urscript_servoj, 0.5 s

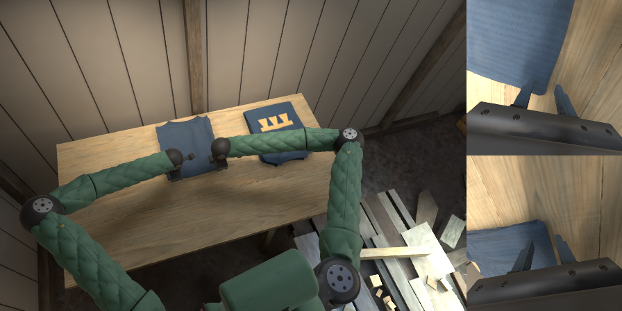R joints 91 40 -102 110 -106 75 -13, 757 -111 59, 21 -1 -98, -98 5 -21, 42. L joints 103 34 -118 108 81 -63 -16, 769 89 59, 21 -2 -98, -98 4 -21, 42. Torso joints 625. Base. Camera 11 166 1430, 48 -23 -85, -35 -94 5
servoj([1.5818, 0.6920, -1.7875, 1.9277, -1.8554, 1.3143, -0.2270]) # right
rq_move(157) # right
servoj([1.7936, 0.5917, -2.0571, 1.8900, 1.4133, -1.0960, -0.2815]) # left
rq_move(158) # left
set_torso([0.625])
set_base([0.000, 0.000, 0.0000])

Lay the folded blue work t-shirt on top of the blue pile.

servoj([1.5746, 0.6880, -1.7893, 1.9179, -1.8608, 1.3087, -0.2302]) # right
servoj([1.7851, 0.5893, -2.0587, 1.8844, 1.4060, -1.0915, -0.2806]) # left
set_base([0.000, 0.000, -0.0004])
